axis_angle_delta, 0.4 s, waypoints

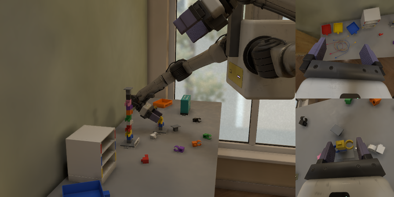R 377 -492 85, -84 21 -50, 24 97 0, 60. L 325 388 608, 76 -16 -63, -40 -88 -26, 94. Base. Camera 419 1217 643, 1 -97 -25, -100 -1 0

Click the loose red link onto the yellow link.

right position: -0.1 1.8 3.1; rotation: 0.09 -0.98 0.19 8.1
left position: 0.0 0.0 0.0
base: 0.0 0.0 0.0
